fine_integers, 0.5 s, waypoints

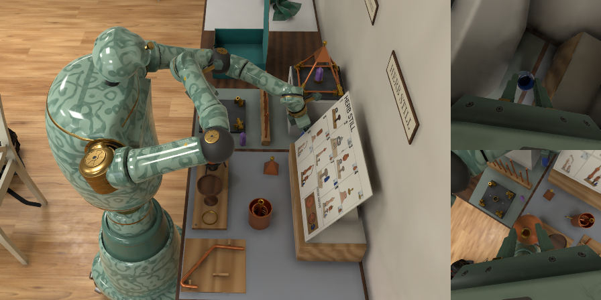R 323 108 350, 29 28 -91, 68 -73 0, 38. L 680 225 95, 38 9 -92, 22 -98 0, 31. Base. Camera 402 -1010 1400, -2 65 -76, 100 2 -1
32256,10800,34989,-27292,-10701,-5749,3840,67992,22505,9546,-30178,-3349,-6121,3130,0,0,0

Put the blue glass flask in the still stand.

32429,10777,45630,-27294,-10693,-5766,3840,62963,21355,19045,-30208,-3277,-6094,2157,-14,0,0
